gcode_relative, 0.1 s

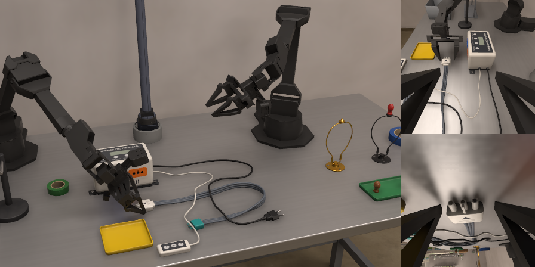R 426 -59 16, -9 59 -80, -99 -13 2, 63. L 316 163 236, 5 -85 -53, -100 -6 0, 66. Camera 1660 -127 860, -88 17 -45, 18 98 1

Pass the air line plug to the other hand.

T1 G91 G1 X-0.1 Y1.5 Z2.6 A-3.8 B-0.8 C0.0 S62.4
